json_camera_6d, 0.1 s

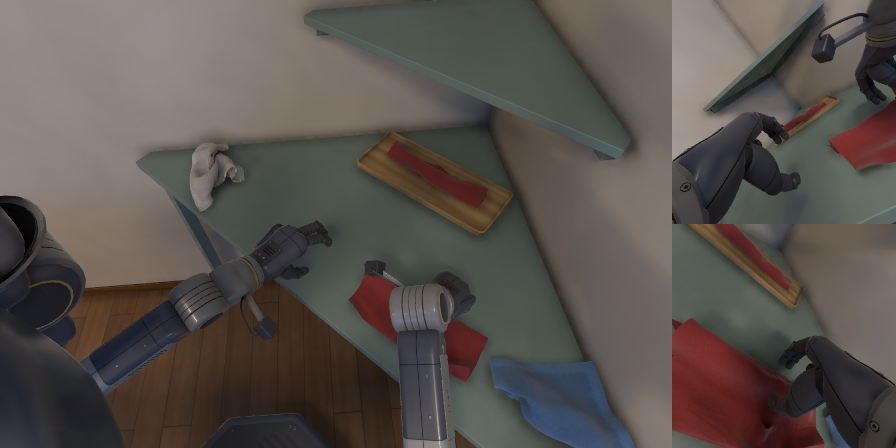R 190 162 791, 4 59 81, 68 -61 41, 49, tips 15 15 125, 23 79 125, 7 79 125, -10 40 66, -22 39 60. L -42 60 781, 44 14 89, -54 83 14, 54, tips 15 -12 124, 23 -82 125, 6 -81 125, -10 -40 66, -22 -39 59. Base. Camera 776, -5 -59 -81
{"right": {"position": [0.190, 0.162, 0.791], "rotation": [-0.736, -0.527, 0.425, 0.676, -0.612, 0.411], "gripper": 0.049, "thumb": [0.015, 0.015, 0.125], "index": [0.023, 0.079, 0.125], "middle": [0.007, 0.079, 0.125], "ring": [-0.010, 0.040, 0.066], "little": [-0.022, 0.039, 0.060]}, "left": {"position": [-0.042, 0.060, 0.781], "rotation": [0.715, 0.544, -0.440, -0.542, 0.828, 0.142], "gripper": 0.054, "thumb": [0.015, -0.012, 0.124], "index": [0.023, -0.082, 0.125], "middle": [0.006, -0.081, 0.125], "ring": [-0.010, -0.040, 0.066], "little": [-0.022, -0.039, 0.059]}, "base": [0.000, 0.000, 0.000]}

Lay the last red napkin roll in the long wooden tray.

{"right": {"position": [0.190, 0.164, 0.792], "rotation": [-0.735, -0.529, 0.425, 0.677, -0.613, 0.409], "gripper": 0.049, "thumb": [0.015, 0.015, 0.125], "index": [0.023, 0.079, 0.125], "middle": [0.007, 0.078, 0.125], "ring": [-0.010, 0.041, 0.066], "little": [-0.021, 0.039, 0.059]}, "left": {"position": [-0.042, 0.060, 0.781], "rotation": [0.715, 0.544, -0.440, -0.542, 0.828, 0.142], "gripper": 0.055, "thumb": [0.015, -0.012, 0.124], "index": [0.023, -0.082, 0.125], "middle": [0.006, -0.082, 0.125], "ring": [-0.010, -0.040, 0.066], "little": [-0.021, -0.039, 0.059]}, "base": [0.000, 0.000, 0.000]}
